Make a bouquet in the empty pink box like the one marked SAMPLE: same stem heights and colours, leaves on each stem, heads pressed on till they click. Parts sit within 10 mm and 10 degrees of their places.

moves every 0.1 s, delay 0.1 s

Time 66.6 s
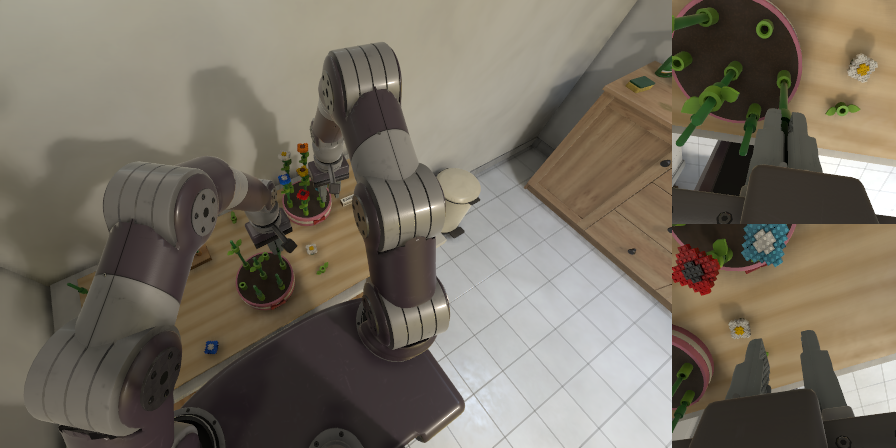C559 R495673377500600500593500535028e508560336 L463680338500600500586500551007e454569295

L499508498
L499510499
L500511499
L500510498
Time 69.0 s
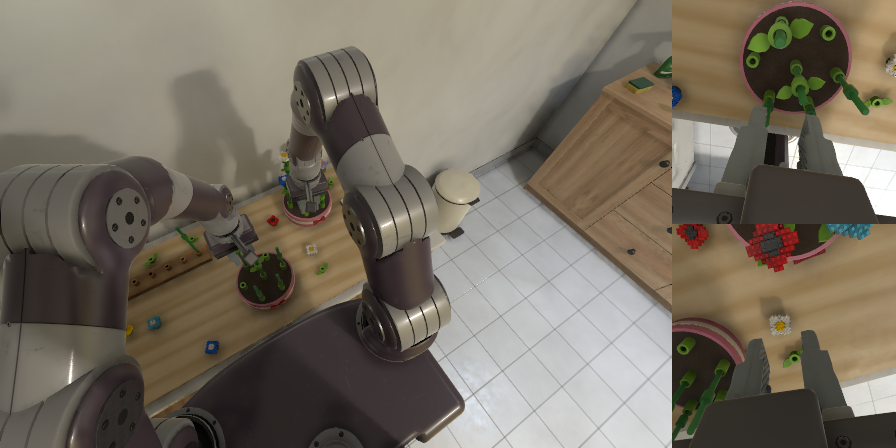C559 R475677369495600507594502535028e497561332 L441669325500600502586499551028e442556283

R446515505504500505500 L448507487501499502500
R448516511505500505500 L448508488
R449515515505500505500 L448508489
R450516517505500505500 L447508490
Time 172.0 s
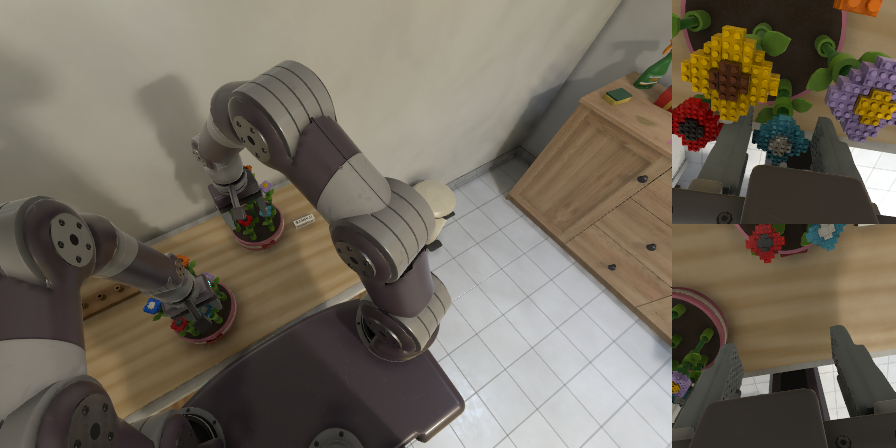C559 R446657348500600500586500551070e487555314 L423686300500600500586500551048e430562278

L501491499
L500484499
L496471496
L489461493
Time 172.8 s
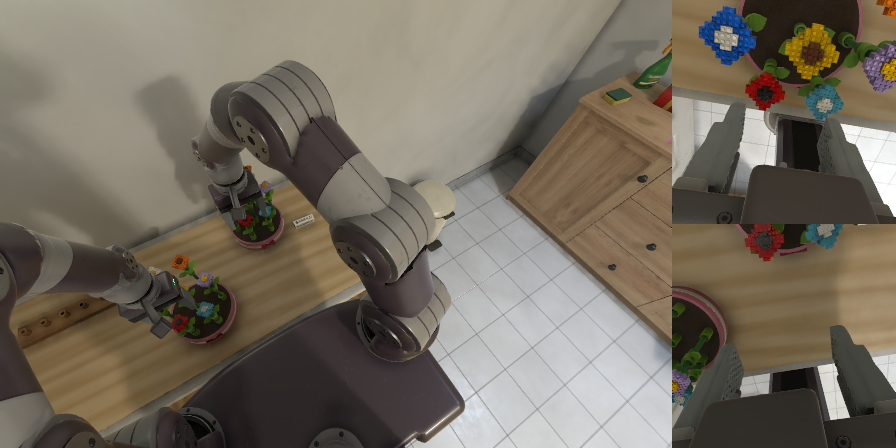C559 R446657348500600500586500551070e487555315 L409666292500600501586499551071e427549262

L453503470
L453508469
L456511471
L461511474
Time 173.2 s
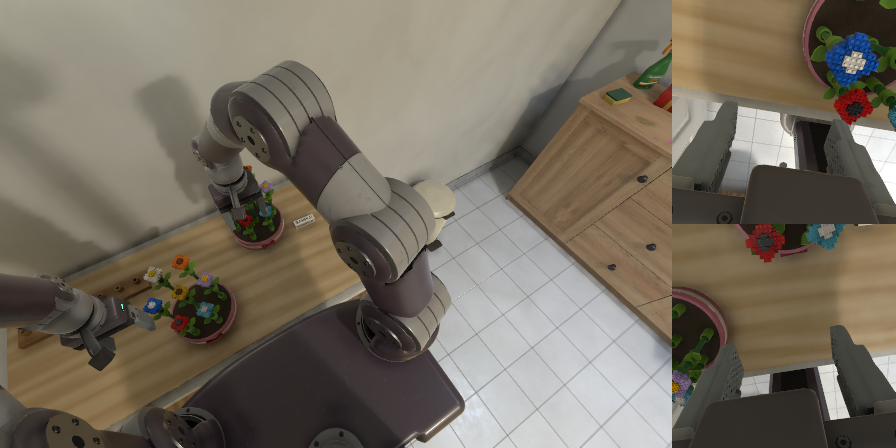C559 R446657348500600500586500551070e487555315 L389669280501600501586499551071e415552257

L471508480
L482505487
L492502494
L498500498
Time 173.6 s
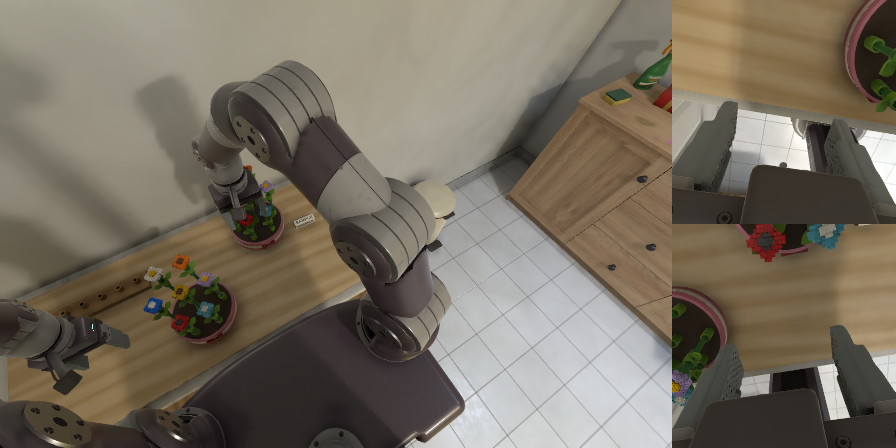C559 R446657348500600500586500551070e487555315 L380672275500600500586500551071e409554255

hold
hold
hold
hold
L501499499
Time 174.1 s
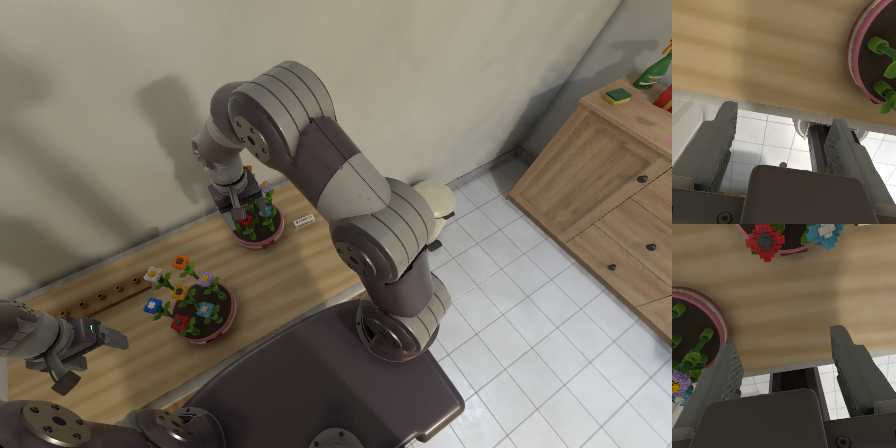C559 R446657348500600500586500551070e487555315 L380672274500600500586500551071e409554255

hold
hold
L501500499
hold
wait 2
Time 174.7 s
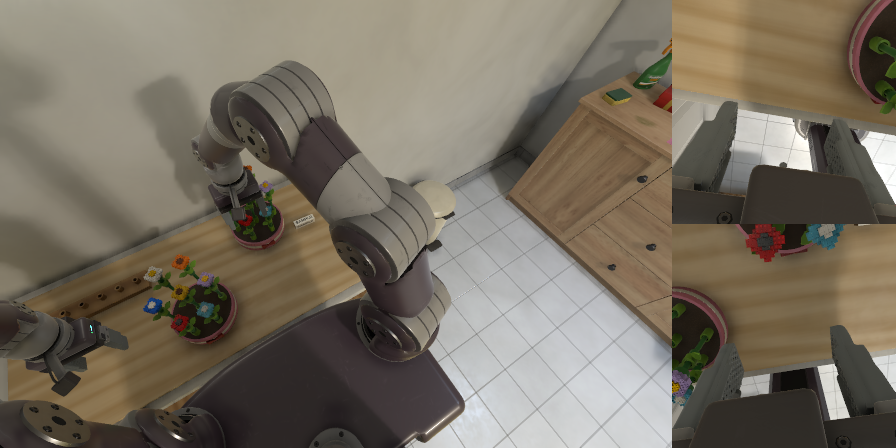C559 R446657348500600500586500551070e487555315 L380672274500600500586500551071e409554255

hold
hold
hold
hold
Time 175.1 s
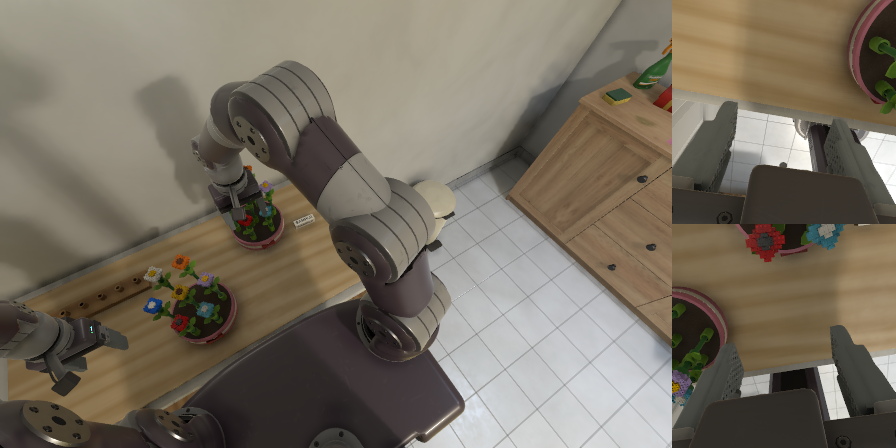C559 R446657348500600500586500551070e487555315 L380672274500600500586500551071e409554255

hold
hold
hold
hold
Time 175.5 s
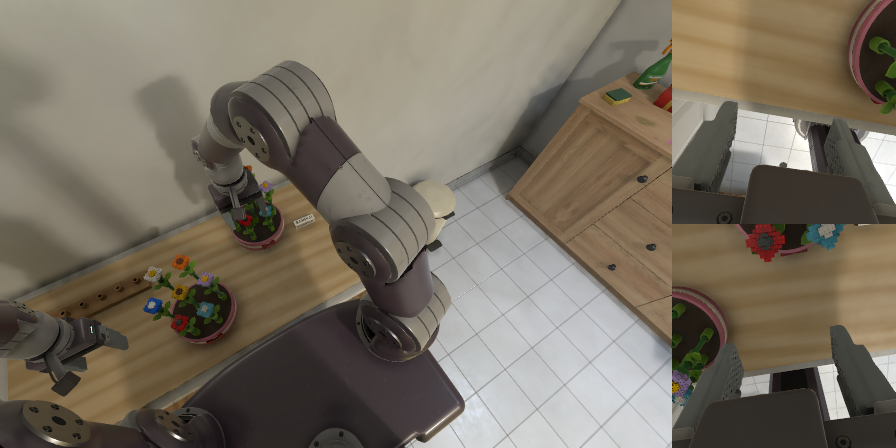C559 R446657348500600500586500551070e487555315 L380672274500600500586500551071e409554255

done
